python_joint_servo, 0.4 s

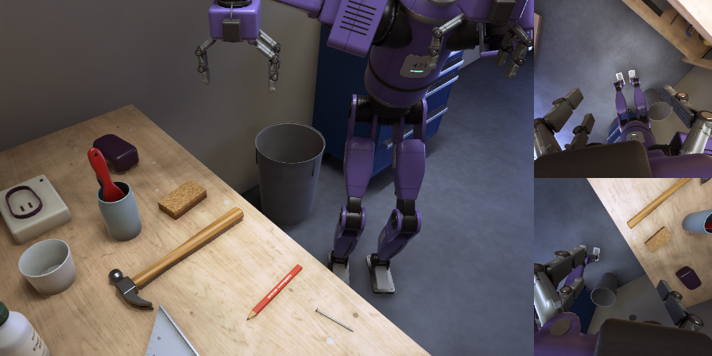R joints -56 103 103 99 109 -106 19, 420 -468 321, 2 2 -100, -1 -100 -2, 128. L joints 142 57 -72 110 -55 98 -91, 413 -11 369, 0 0 -100, 0 -100 0, 128. Torso joints 438. Camera 1200 -358 739, -75 -5 -66, -7 100 0
right.servo_j([-0.969, 1.796, 1.791, 1.727, 1.908, -1.856, 0.332])
right.gripper.move(0.128)
left.servo_j([2.484, 1.000, -1.254, 1.924, -0.957, 1.713, -1.592])
left.gripper.move(0.128)
torso.move(0.438)

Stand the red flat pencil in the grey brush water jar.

right.servo_j([-0.782, 1.636, 1.473, 1.887, 1.902, -1.519, 0.395])
right.gripper.move(0.085)
left.servo_j([2.483, 1.002, -1.254, 1.925, -0.958, 1.713, -1.594])
